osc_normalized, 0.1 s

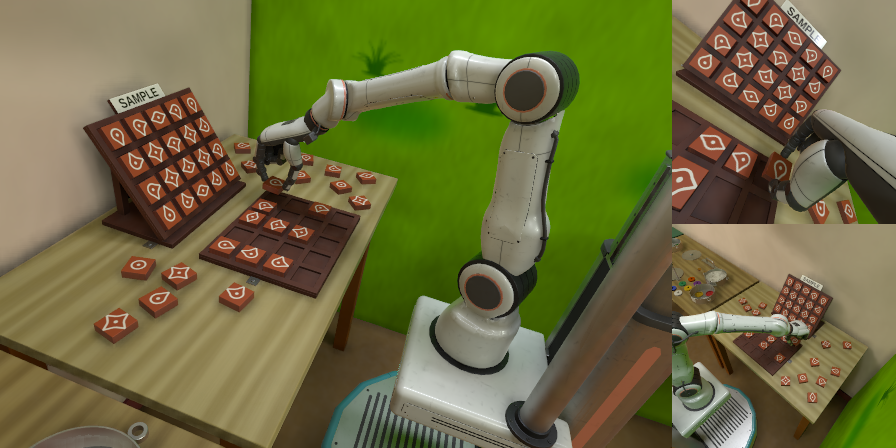R 619 -203 71, 6 -7 -100, 99 -9 7, 25, tips 21 35 176, 21 99 178, 9 63 89, -14 61 79, -31 59 72. Base. Camera 229 711 602, 19 -82 -55, -94 -31 14

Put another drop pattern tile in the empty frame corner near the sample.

[-0.007, 0.000, -0.027, -0.012, -0.010, 0.029, 0.85, 0.000, 0.000, 0.000, 0.000, 0.000, 0.000, 0.000, 0.000, 0.000, 0.000, 0.000, 0.000, 0.000, 0.000, 0.000, 0.000, 0.000, 0.000]
